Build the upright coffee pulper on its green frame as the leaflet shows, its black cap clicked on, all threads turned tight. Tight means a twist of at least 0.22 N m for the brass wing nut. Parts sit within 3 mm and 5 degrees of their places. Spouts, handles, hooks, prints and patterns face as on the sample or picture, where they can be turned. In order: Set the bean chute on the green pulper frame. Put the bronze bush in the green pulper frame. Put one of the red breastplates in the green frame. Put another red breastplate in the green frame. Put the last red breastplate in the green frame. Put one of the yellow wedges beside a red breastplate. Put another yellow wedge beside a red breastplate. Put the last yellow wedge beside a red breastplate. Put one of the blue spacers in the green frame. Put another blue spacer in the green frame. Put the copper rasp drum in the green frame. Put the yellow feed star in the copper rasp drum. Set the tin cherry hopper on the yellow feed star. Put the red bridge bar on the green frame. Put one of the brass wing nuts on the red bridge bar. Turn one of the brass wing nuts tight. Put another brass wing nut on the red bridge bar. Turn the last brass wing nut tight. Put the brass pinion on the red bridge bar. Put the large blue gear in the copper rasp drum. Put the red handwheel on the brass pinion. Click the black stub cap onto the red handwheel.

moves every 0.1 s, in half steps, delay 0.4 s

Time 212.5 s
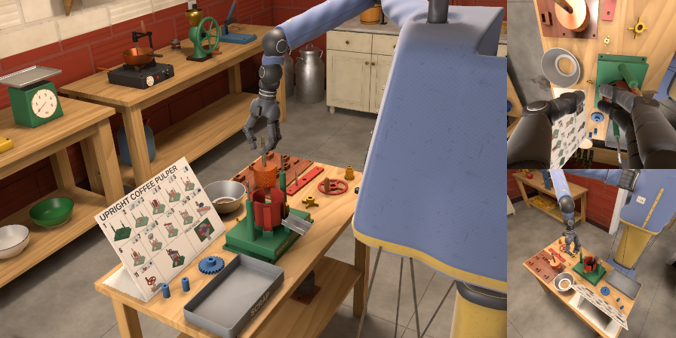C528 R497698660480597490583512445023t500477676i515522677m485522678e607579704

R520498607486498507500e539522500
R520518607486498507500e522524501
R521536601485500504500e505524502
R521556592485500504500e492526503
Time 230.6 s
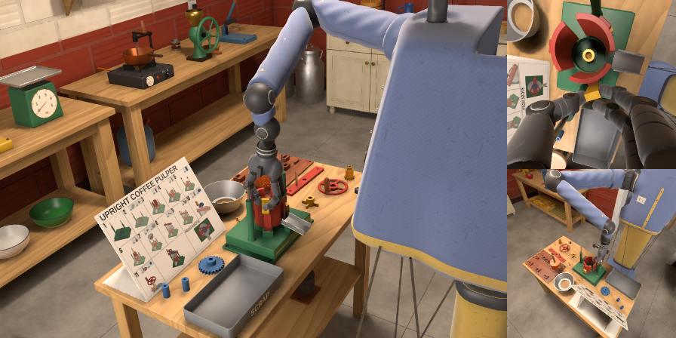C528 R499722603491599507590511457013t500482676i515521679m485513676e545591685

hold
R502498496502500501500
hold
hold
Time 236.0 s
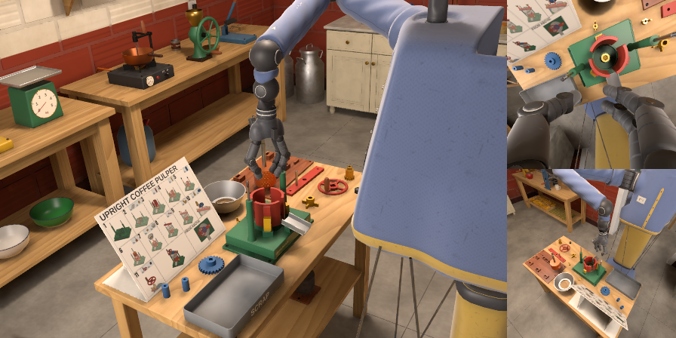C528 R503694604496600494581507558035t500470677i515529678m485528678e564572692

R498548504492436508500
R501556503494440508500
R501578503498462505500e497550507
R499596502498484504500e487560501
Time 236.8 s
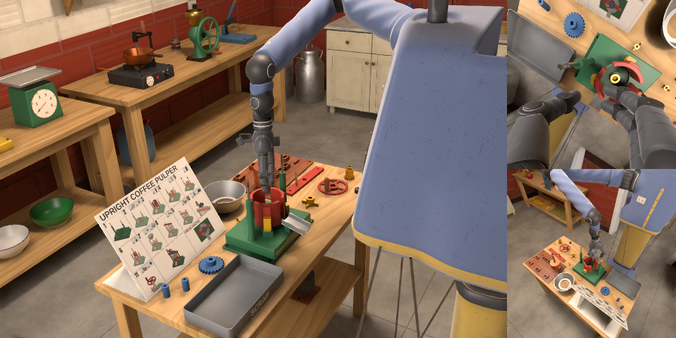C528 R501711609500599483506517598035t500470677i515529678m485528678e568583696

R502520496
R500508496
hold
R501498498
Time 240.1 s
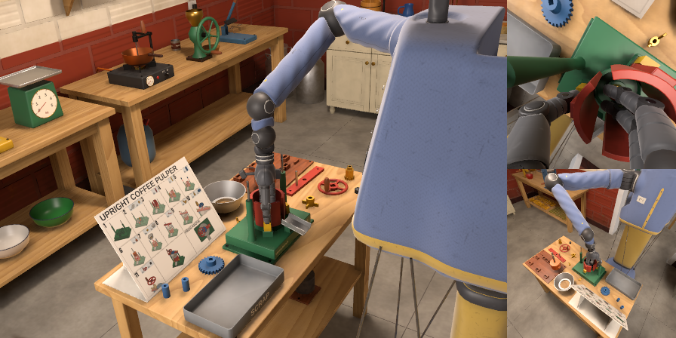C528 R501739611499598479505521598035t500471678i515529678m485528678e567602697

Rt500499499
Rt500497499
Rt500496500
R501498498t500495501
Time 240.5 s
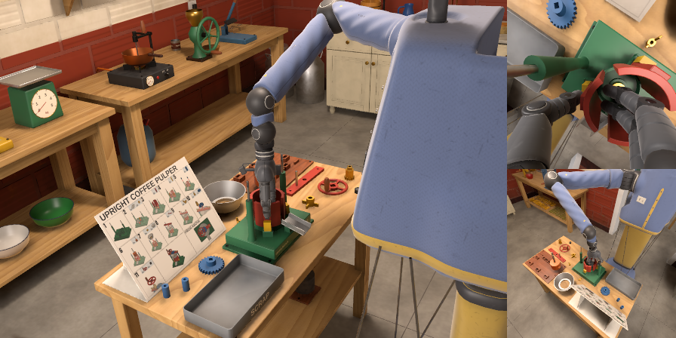C528 R501735610499598481505519598030t500476677i515529678m485528678e566599696

R501482498t500499501m500499500
R500452500t500508498i500494498m500493498e510470502
R496422505t500503500i500497500m500497500e514450502
R491402511503500499500t500507498i500494499m500494499e518434504
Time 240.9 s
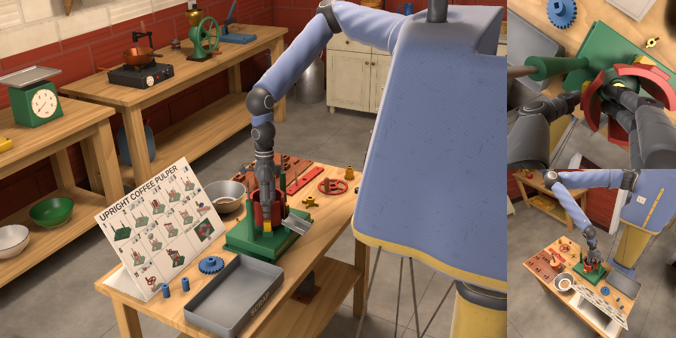C528 R501735610500598481505519598033t500473676i515529678m485528678e565599696

R484392512503500499500t500516494i500487497m500487496e519432502
R476392514504500500500t500522491i500482494m500482494e512432497
R465396511t500494502i500502501m500504501e500436489
R446402504503500497500
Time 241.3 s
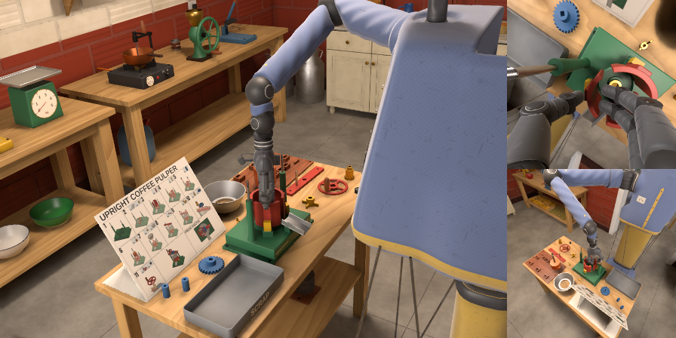C528 R500724611499598482505518598026t500476676i515525677m485524677e567593696

R427430496505500498500
R409468484505500498500
R400506473504500500500i500502501m500502501
R402534465504500500500e404516451
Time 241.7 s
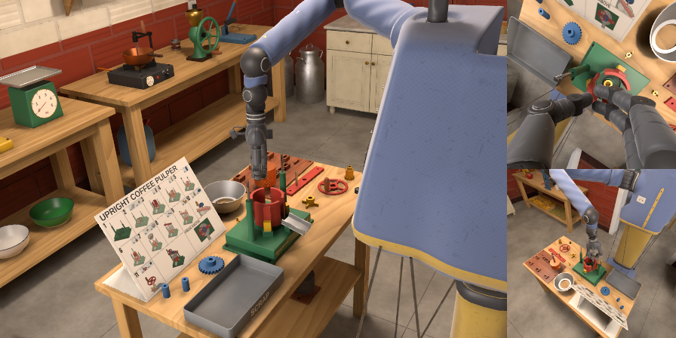C528 R494702614499599484505516599006t500487672i515516675m485515675e569578696

R411550459506500501500
R419556451
R426558441505500502500
R431558433505500502500
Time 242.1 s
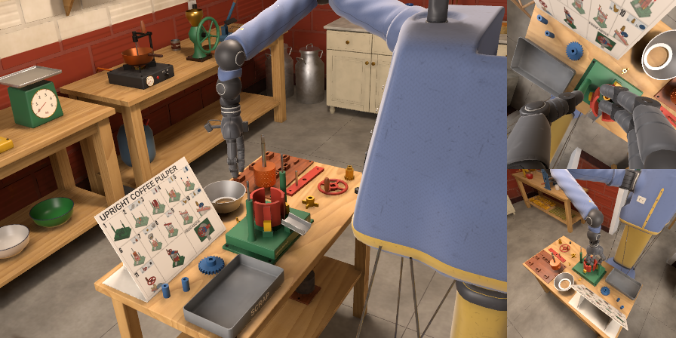C528 R475697611500599487505513599027t500475676i515524678m485525678e555572688

R438556422505500502500
R448556416505500502500e415540425
R456556411505500502500
R462554407505500502500
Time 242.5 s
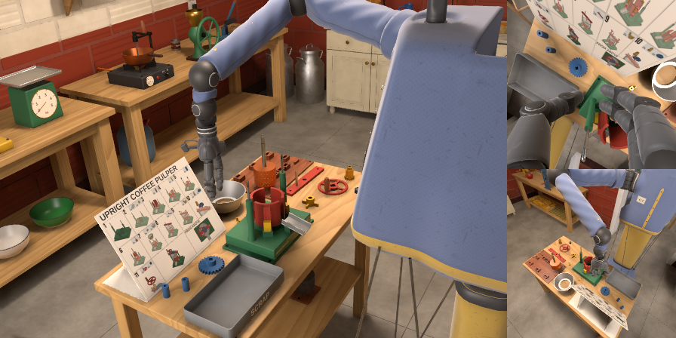C528 R458709601501600490505510599027t500475676i515524678m485525678e534579676

R468554405505500502500
R470554404
R475558408504500502500
R477564413504500502500
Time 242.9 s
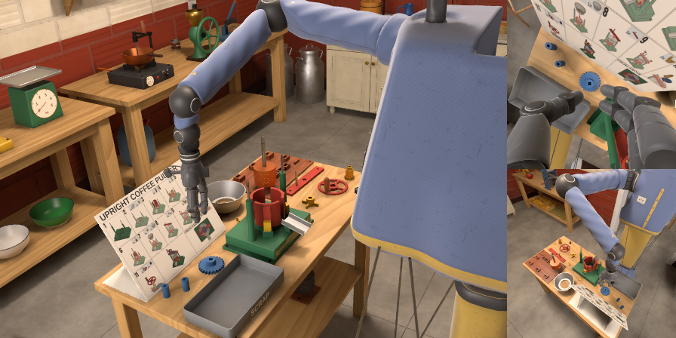C528 R447721585501600494505506600027t500475676i515524678m485525678e516586661

R481566428504500502500
R487562446
R491554465
R497542483501500503500
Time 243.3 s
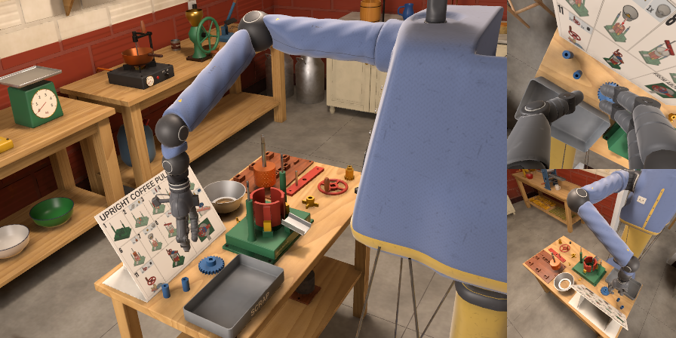C528 R440733565501600497505503600027t500475676i515524678m485525678e502596644

R501528494
R502516496
hold
hold
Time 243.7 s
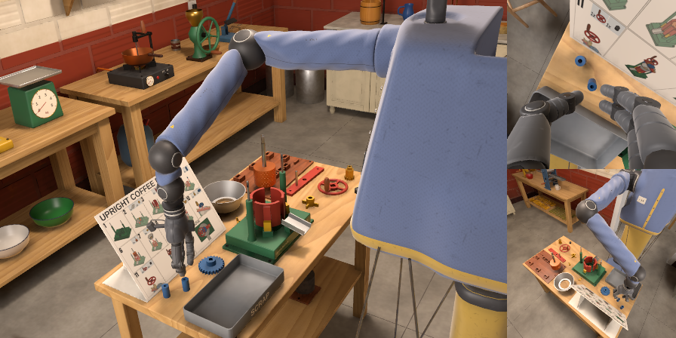C528 R437746556501600498505502600027t500475676i515524678m485525678e495606632

R501498498
hold
hold
hold
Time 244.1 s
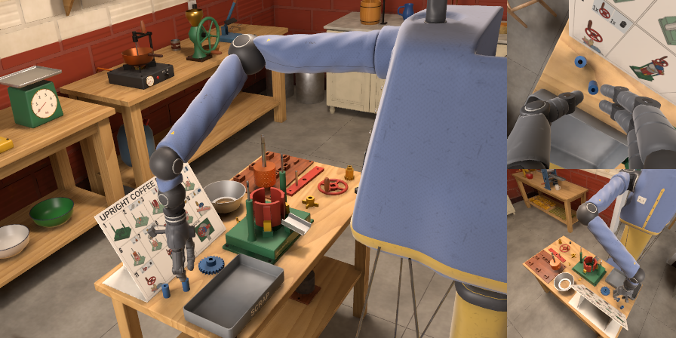C528 R437749555500600498505501600027t500475676i515524678m485525678e494610631

R499512497503500499500
R498526499
R498534499502500501500
R497532501t500503501i500496500m500496500
R501528498t500504501i500495500m500495500
R502522496t500504500i500495500m500495500
R501514498t500506500i500495500m500495500
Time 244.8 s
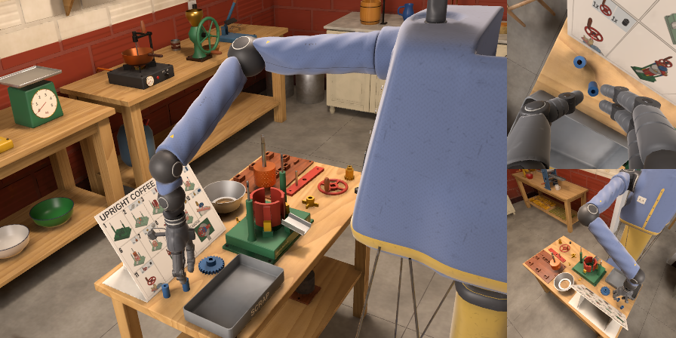C528 R437753555501600499505501600027t500475676i515524678m485525678e493612629

R501508498t500506500i500495500m500495500
Ri500495500m500495500
Rt500499500i500495500m500495500
Rt500503498i500498499m500498499
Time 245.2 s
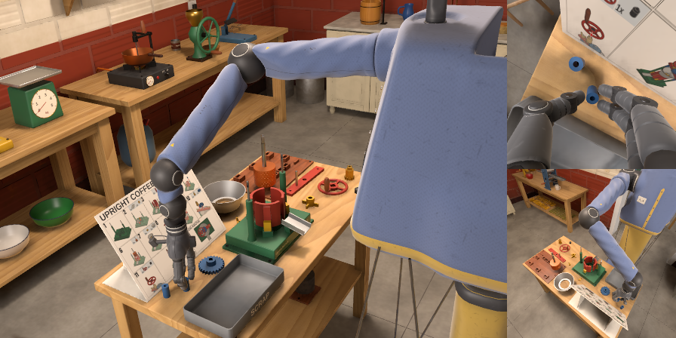C528 R436759556500600500505500600020t500478677i515520678m485521678e493616628

Rt500509497i500495498m500495498
Rt500514494i500493496m500493496
Rt500514494i500491496m500492496
Rt500512495i500489496m500491497
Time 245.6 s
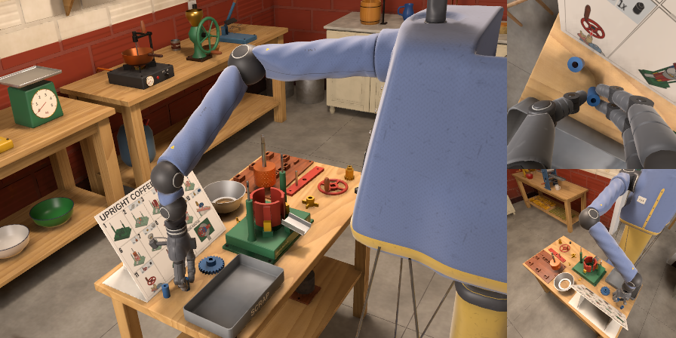C528 R436760556500600500505500600013t500481677i515516679m485516679e493616628

R501494498
R501488498
R501482498m500492497
R501480498
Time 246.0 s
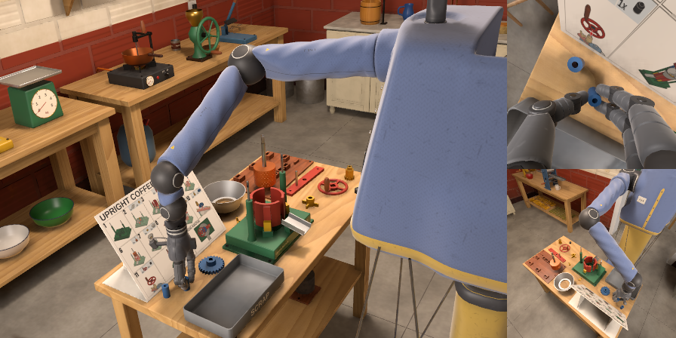C528 R436760556500600500505500600009t500485676i515517678m485515677e493617628

R501486498
R501492498
hold
hold
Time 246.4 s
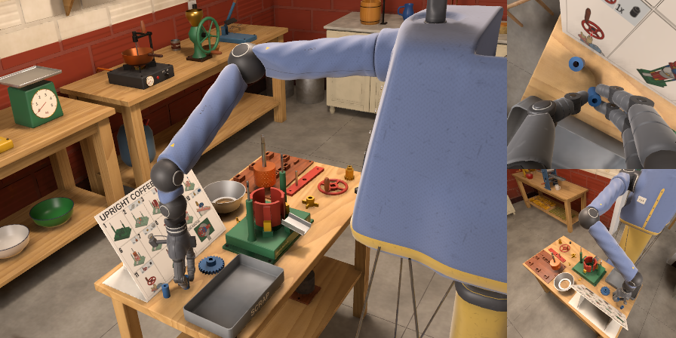C528 R436758556500600500505500600009t500484676i515516678m485515678e493615629

R501484498
R503468499
R507446503e500458509
R517432510503500499500e505450518
R526416520e514442532
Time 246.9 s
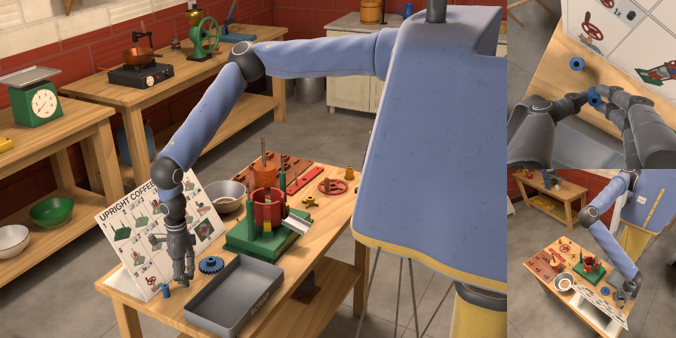C528 R436757556500600500505500600009t500484676i515516678m485515678e494614629

R537410530
R544406539502500501500
R551414542
R554414546503500499500
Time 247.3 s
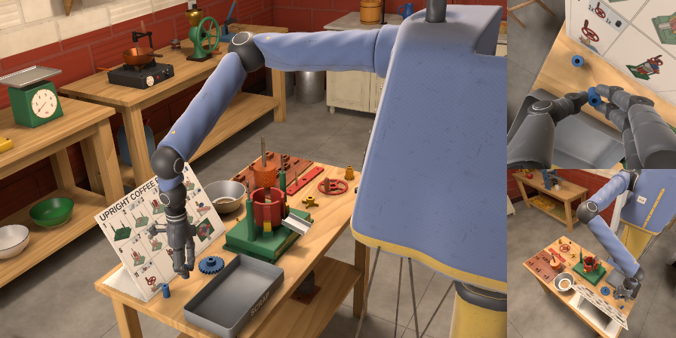C528 R438747557500600500505500600009t500484676i515516678m485515678e494606632

R556418547
R559420550503500497500
R561424551
R562426552503500499500
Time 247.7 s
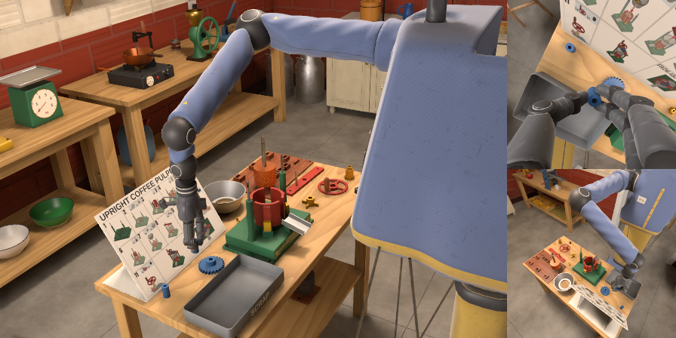C528 R447729565499600501505499600009t500484676i515516678m485515678e501593643

R564426552e562440553
R564428552503500497500e561442549
R564428552e567448551
R562432552e570456550
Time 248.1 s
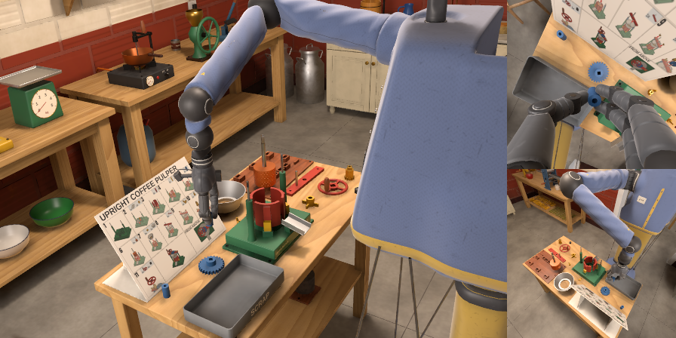C528 R459712575499600503505497600009t500484676i515516678m485515678e512580655

R562436552503502499500e571456547
R558450547e567436532
R548466539e557438521
R531490525
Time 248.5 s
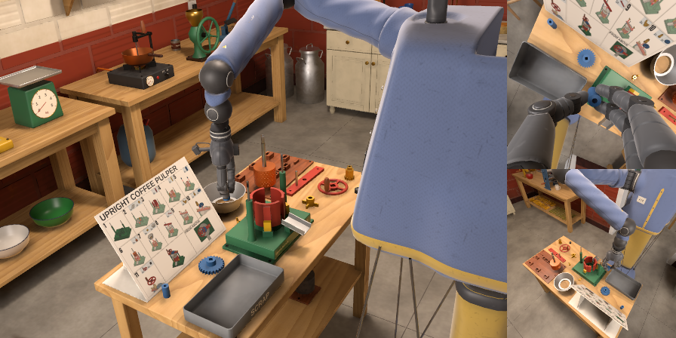C528 R473698587499600505505496600009t500484676i515516678m485515678e526568666

R515510511
R504516502
R501510498
Rt500511496i500488495
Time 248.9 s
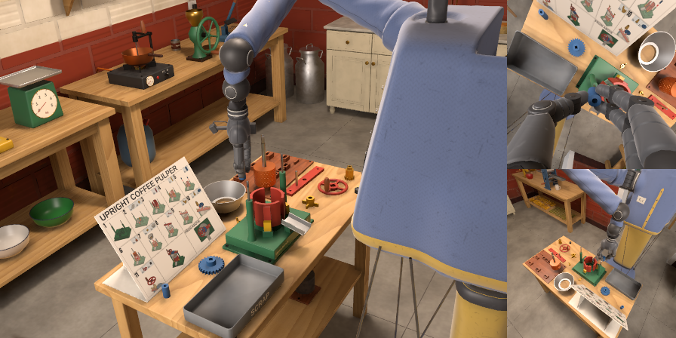C528 R485688597498600505506495600009t500484676i515516678m485515678e540556673

hold
R502496496
hold
hold
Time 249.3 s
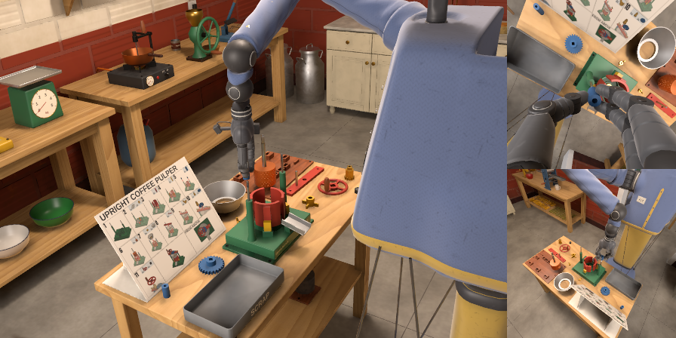C528 R487690599499600505506495600009t500484676i515516678m485515678e541557675

hold
hold
hold
R500498496
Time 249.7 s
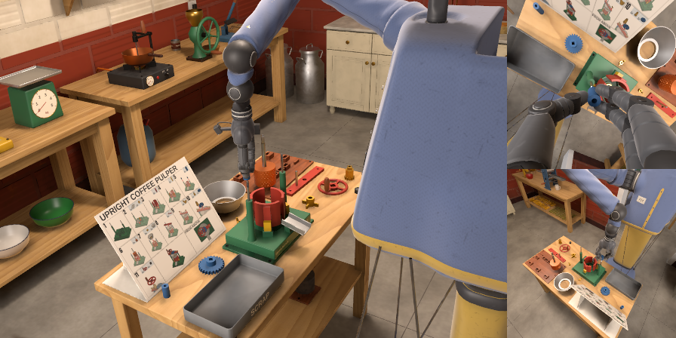C528 R487690599499600506506494600009t500484676i515516678m485515678e541557675

hold
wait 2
R501498498
hold
hold
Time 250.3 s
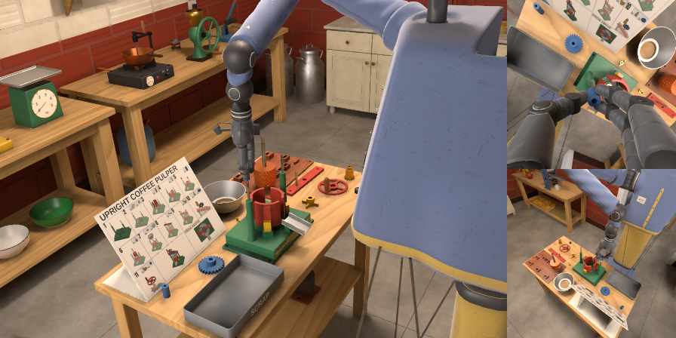C528 R486690599499600506506494600009t500484676i515516678m485515678e540557674

R502498496
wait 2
R503500499498500499500
R504504500
R504506500498500499500
R502508496499500497500
R502508496
R500508496500500500500
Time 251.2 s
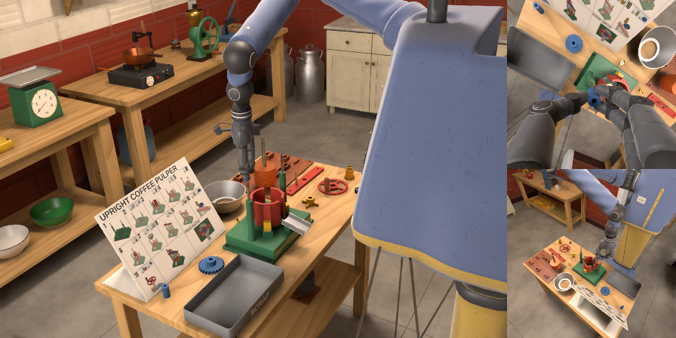C528 R487691599500600505506495600009t500484676i515516678m485515678e541558675

R501504498
R501502498
hold
R502498496
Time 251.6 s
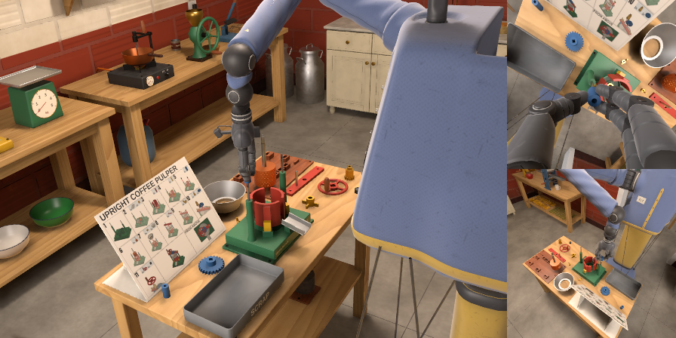C528 R487693599501600504506496600009t500484676i515516678m485515678e540560675

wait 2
R502506496
R502516496
R501528498
R499534497e492524503
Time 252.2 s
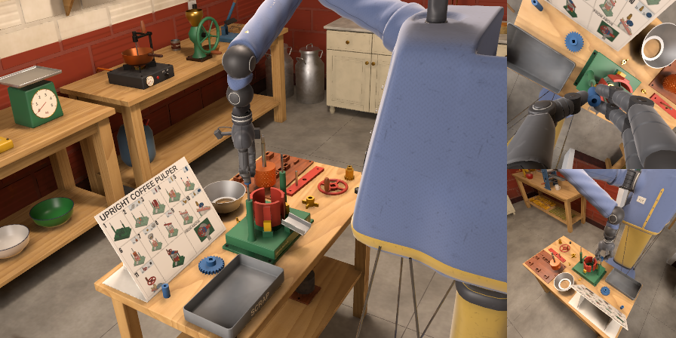C528 R487694599501600504506496600009t500484676i515516678m485515678e540561676

R502538496e490528502
R502540495e490532502
R502536496e492532503
R502530496e496526505
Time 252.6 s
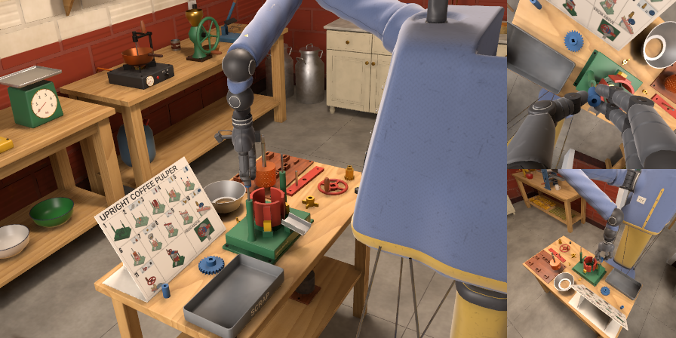C528 R487698599501600504506496600009t500484676i515516678m485515678e539563676

R502522496
R502514496
R502506496
R502502496
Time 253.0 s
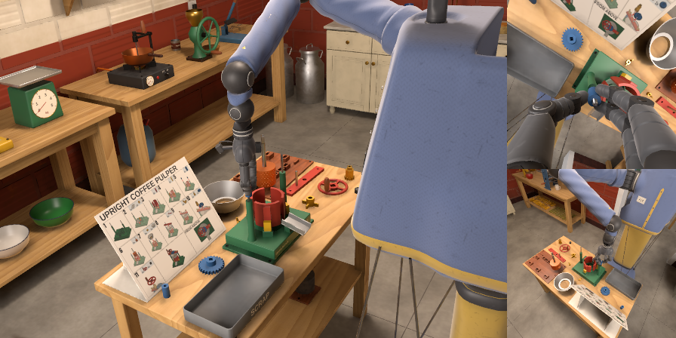C528 R487706599501600504506496600009t500484676i515516678m485515678e537569676

hold
hold
Rt500508498i500491497m500494498
Rt500503499i500497499m500498499
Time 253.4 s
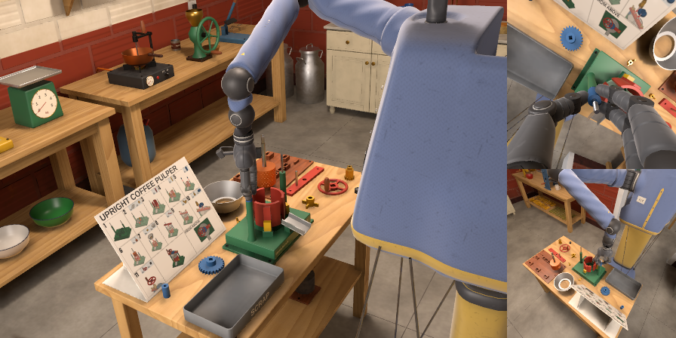C528 R487710599501600504506496600008t500484676i515516678m485515678e536572676

R501498498t500499500i500501500m500501500
Rt500498500i500502500m500502500
Rt500497500i500503500m500503500
Rt500496500i500504500m500504500
Rt500492500i500507500m500508500
Rt500494500i500505500
Ri500503500m500504500
R502492496t500498500m500502500
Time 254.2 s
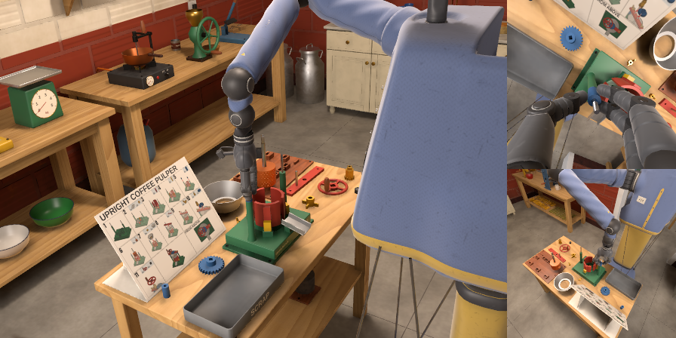C528 R487710599501600504506496600013t500482677i515519678m485517678e536572676

R502468496
R495442496
R477428488
R455434474500502500500e486458476
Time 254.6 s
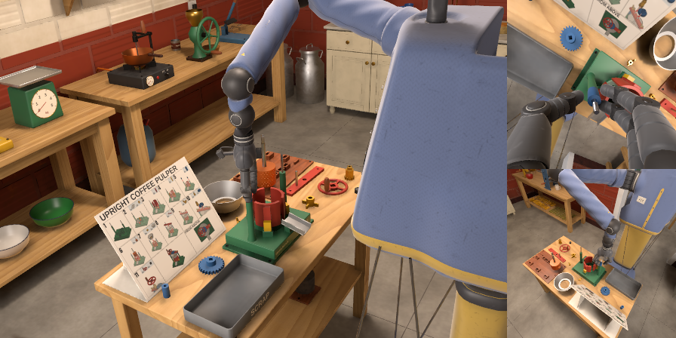C528 R487710599501600504506496600026t500475677i515524678m485524678e536572676

R432462455500510500500e456478456
R419494440500516500500e433508444
R418518433500520500500e426526441
R420528434499522502500e429534442
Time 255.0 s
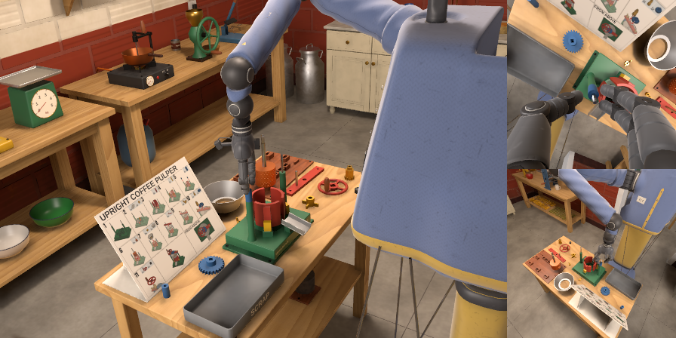C528 R485701598500600504506496600028t500474677i515524678m485524678e537566675

R423534436499524502500
R425536436499526502500
R426538435498526504500
R426544435498528504500
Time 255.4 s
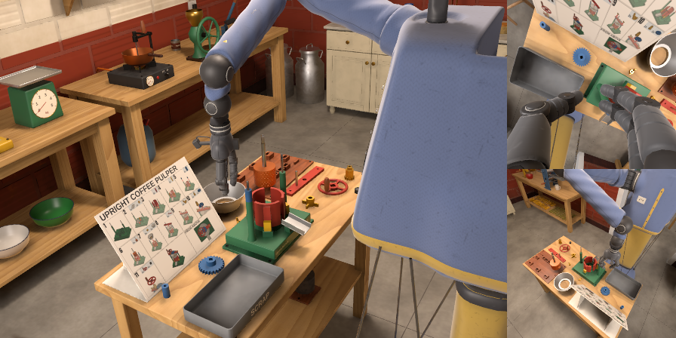C528 R472697590501600504514496599028t500474677i515524678m485525678e524564664

R427548437498528504500
R429552438499528502500
R431556439499528502500e449558432
R434560442498526504500
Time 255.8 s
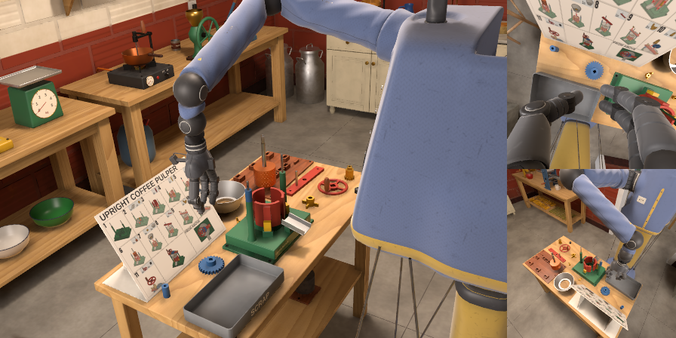C528 R453706575502600502533497594028t500474677i515524678m485525678e510573651

R439566449500526504500
R445574452498526504500
R453582457498524504500
R463584466498520504500
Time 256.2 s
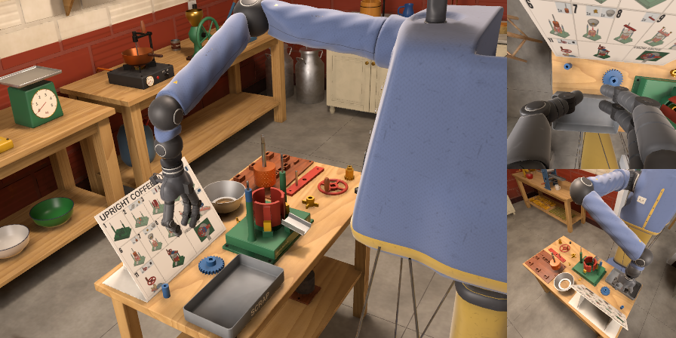C528 R438717563502600501552498585028t500474677i515524678m485525678e498585637

R475580478501516503500
R486568487501514503500
R496552494501510503500
R501536498
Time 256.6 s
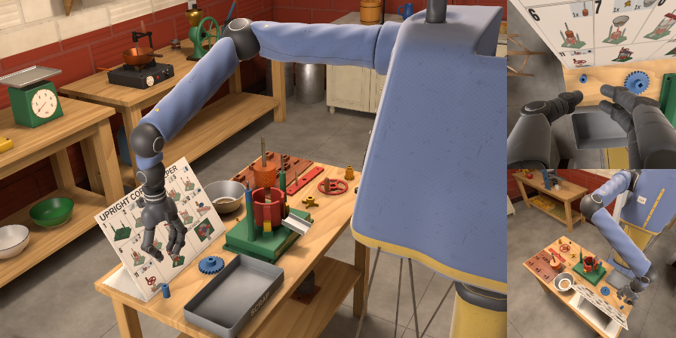C528 R426732553502600500567499575028t500474677i515524678m485525678e491599625

R500520500499502502500
R503508499
hold
R501498498
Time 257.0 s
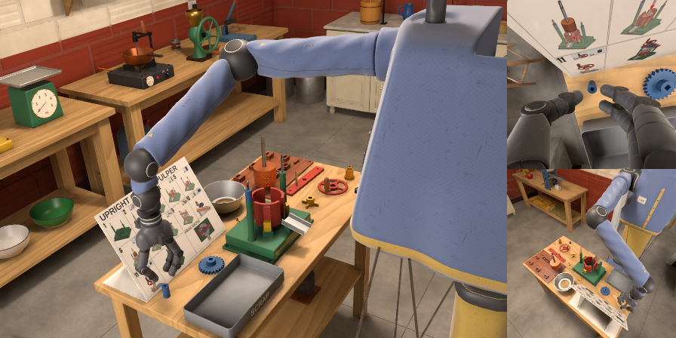C528 R422747549501600500574499567028t500474677i515524678m485525678e488611618

hold
hold
hold
hold
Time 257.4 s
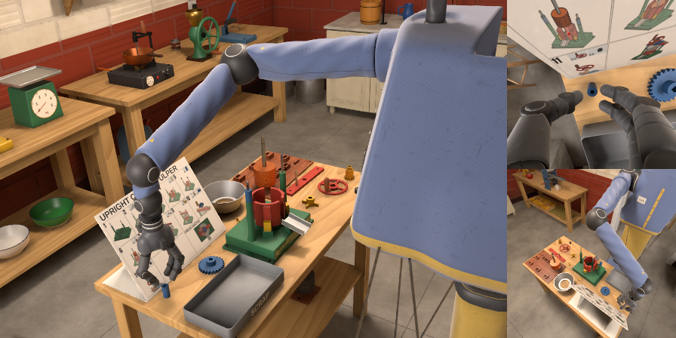C528 R422750550501600499575500567028t500474677i515524678m485525678e489613618

R503498499
hold
R503498499
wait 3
R502512496
